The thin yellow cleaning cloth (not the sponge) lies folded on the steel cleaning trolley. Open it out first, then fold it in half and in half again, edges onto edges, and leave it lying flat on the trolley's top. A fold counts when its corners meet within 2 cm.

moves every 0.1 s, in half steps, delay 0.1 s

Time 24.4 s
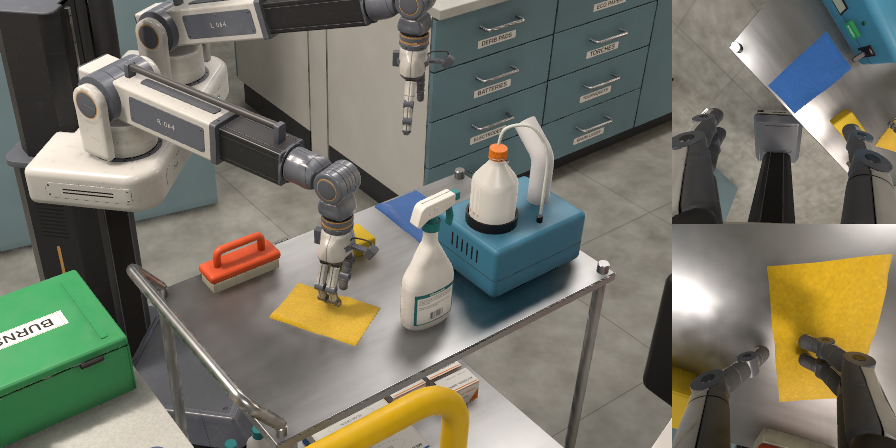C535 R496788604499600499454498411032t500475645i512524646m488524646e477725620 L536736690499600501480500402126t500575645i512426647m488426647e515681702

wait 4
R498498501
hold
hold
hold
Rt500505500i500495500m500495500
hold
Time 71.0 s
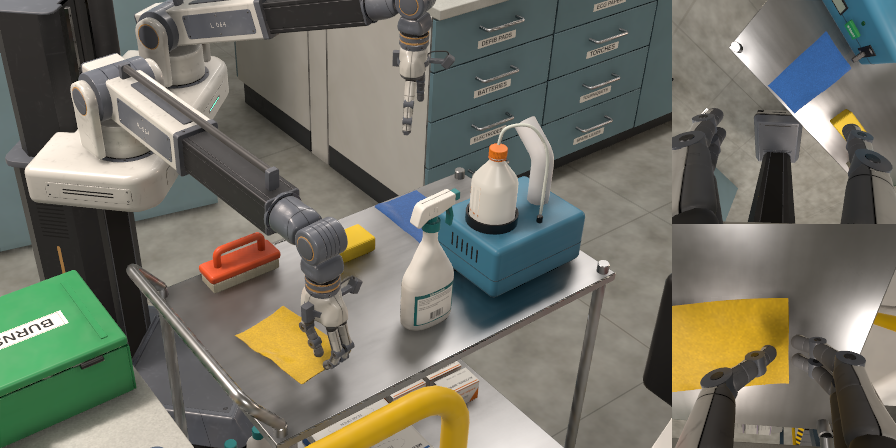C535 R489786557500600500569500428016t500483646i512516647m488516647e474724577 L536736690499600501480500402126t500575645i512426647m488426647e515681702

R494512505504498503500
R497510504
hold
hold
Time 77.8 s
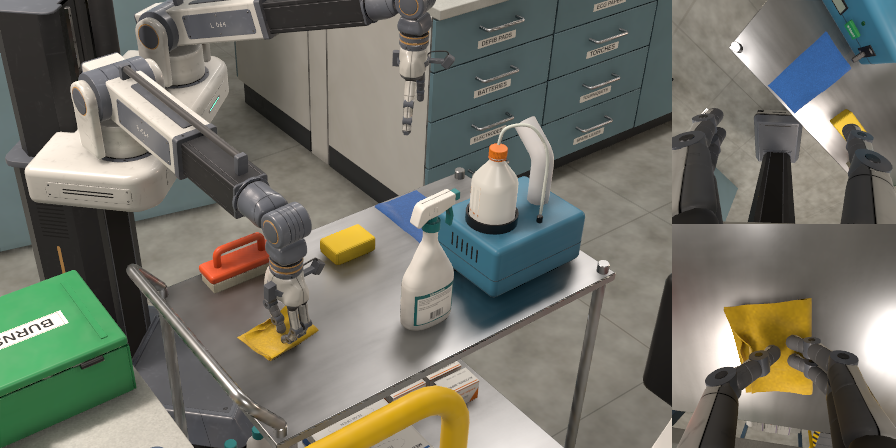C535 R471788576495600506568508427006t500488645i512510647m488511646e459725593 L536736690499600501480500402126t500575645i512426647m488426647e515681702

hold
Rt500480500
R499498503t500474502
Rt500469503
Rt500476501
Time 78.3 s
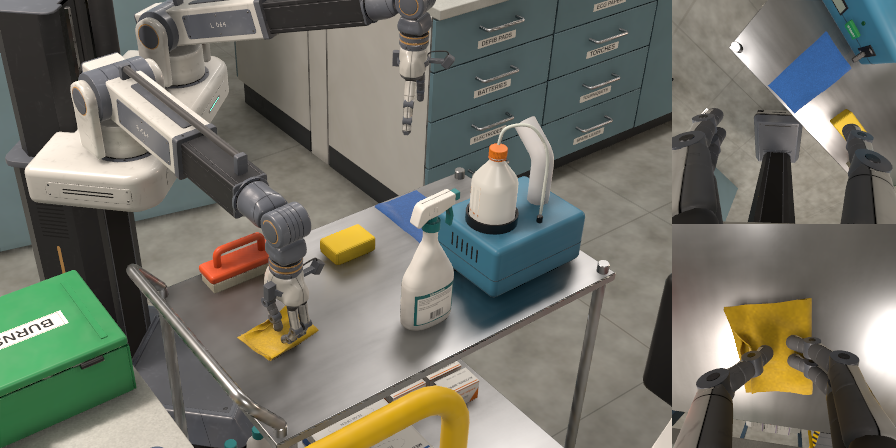C535 R471788577495600506567507427025t500469647i512511646m488511646e459725593 L536736690499600501480500402126t500575645i512426647m488426647e515681702

Rt500482500
Rt500485500
Rt500489500
Rt500491500
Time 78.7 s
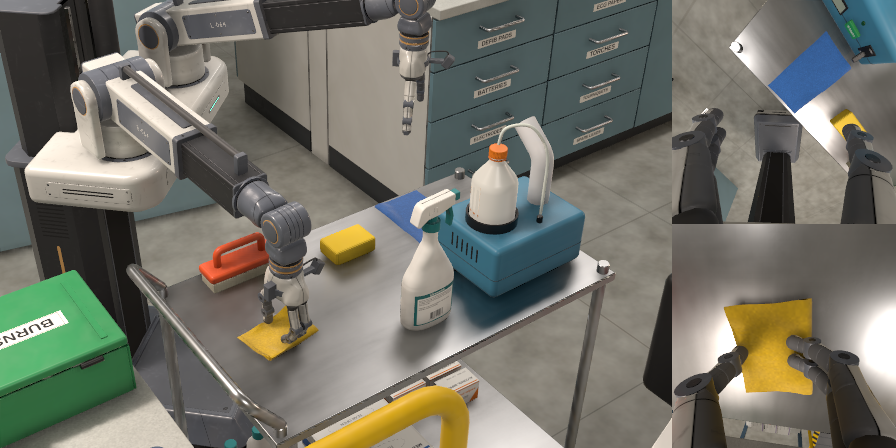C535 R471788577495600506567507427048t500446648i512511646m488511646e459725593 L536736690499600501480500402126t500575645i512426647m488426647e515681702

Rt500491500
Rt500492499
Rt500492499
Rt500491498
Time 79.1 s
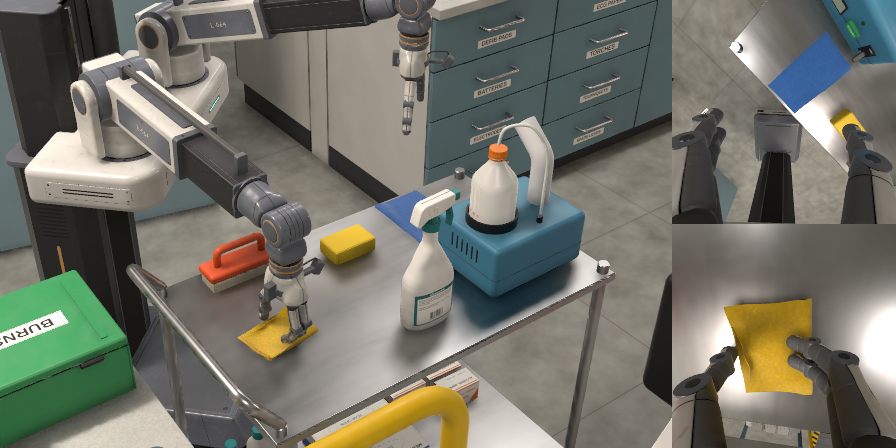C535 R471788577495600505567507427058t500436647i512511646m488511646e459725593 L536736690499600501480500402126t500575645i512426647m488426647e515681702

hold
R498490501t500493498
R498474501t500494499
R498462501t500496499
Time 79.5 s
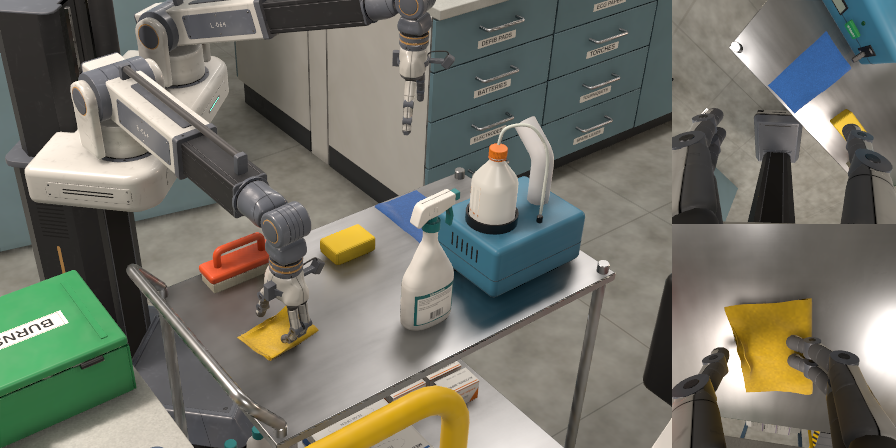C535 R471787576495600506568507427067t500427646i512511646m488511646e459724593 L536736690499600501480500402126t500575645i512426647m488426647e515681702

R499456503
R499464503
R498480501
hold
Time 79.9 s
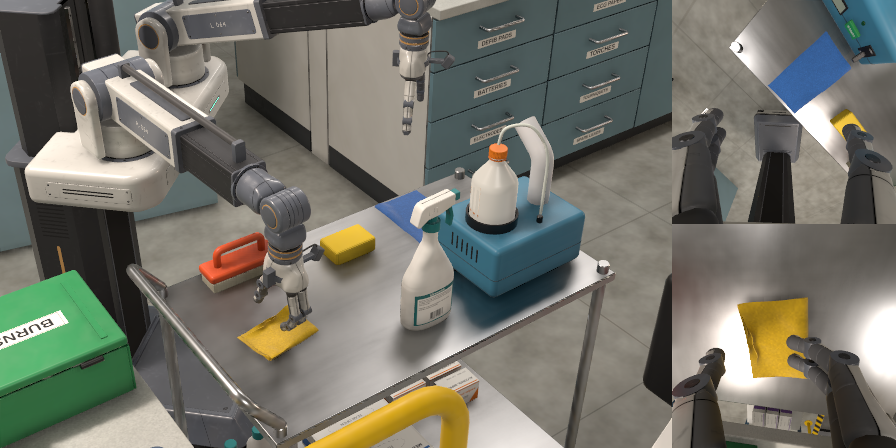C535 R471779577495600505567507427070t500424645i512511646m488511646e459718593 L536736690499600501480500402126t500575645i512426647m488426647e515681702

hold
hold
R499472503497500499500t500518503i500531501m500531501
R499442503496500497500t500518501i500543501m500543501
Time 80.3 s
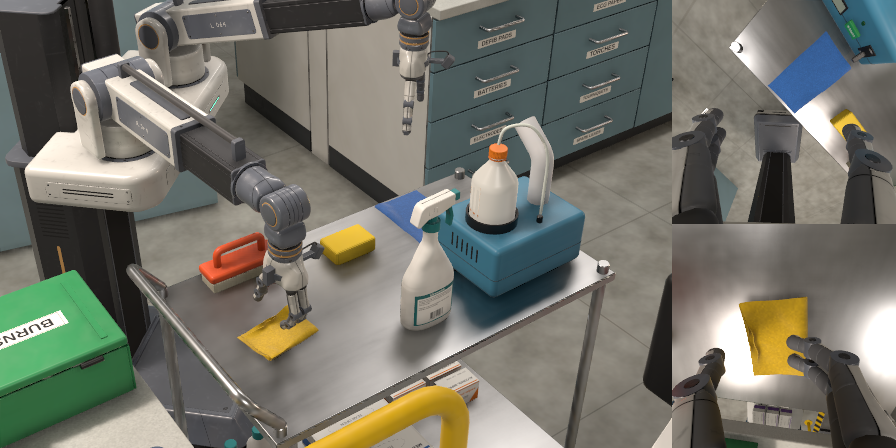C535 R471775576496600504568506426074t500432647i512523648m488523648e459716594 L536736690499600501480500402126t500575645i512426647m488426647e515681702

R499422503496500497500t500508500i500544501m500544501
R498414501496500497500t500493498i500537498m500536498
R498412501496500496500i500522498m500522498
R498416501
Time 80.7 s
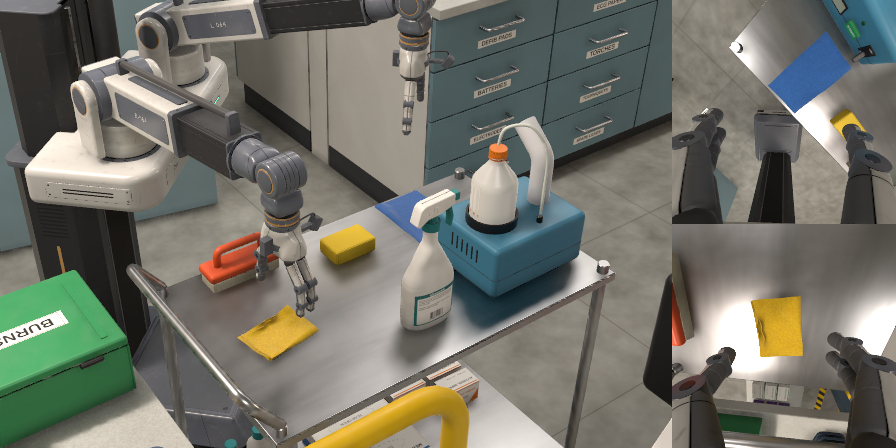C535 R471760576498600502568503426115t500432646i512564648m488563647e458702595 L536736690499600501480500402126t500575645i512426647m488426647e515681702

R499430503498500496500
R499446503
R498470501497500499500t500501500
R498488501
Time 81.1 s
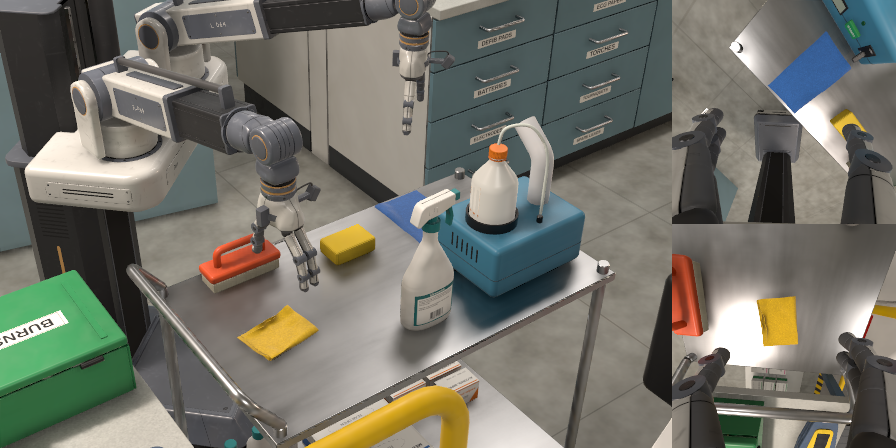C535 R471748576500600500568500426121t500430645i512568647m488568647e457693596 L536736690499600501480500402126t500575645i512426647m488426647e515681702

hold
hold
hold
hold
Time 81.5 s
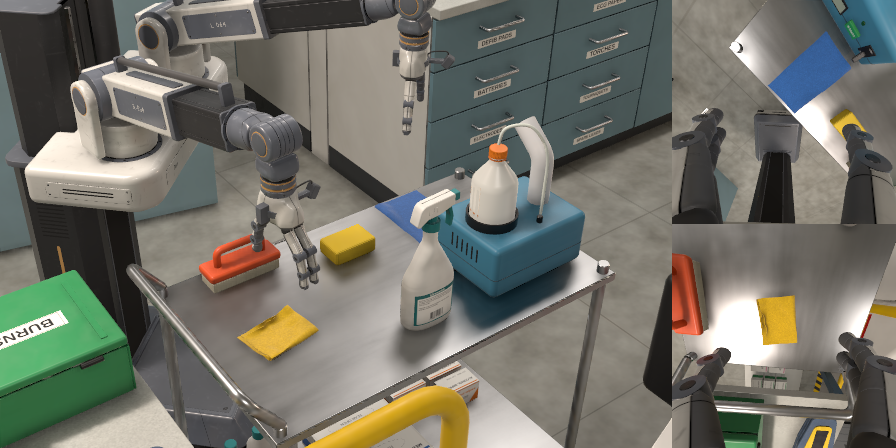C535 R471748576500600500568500426120t500431645i512568647m488568647e457693596 L536736690499600501480500402126t500575645i512426647m488426647e515681702

hold
hold
hold
hold
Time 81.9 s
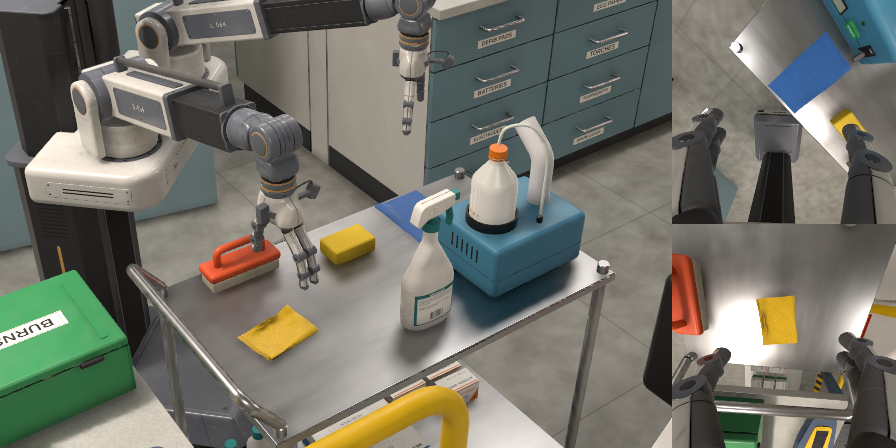C535 R471748576500600500568500426120t500431645i512568647m488568647e457693596 L536736690499600501480500402126t500575645i512426647m488426647e515681702

done
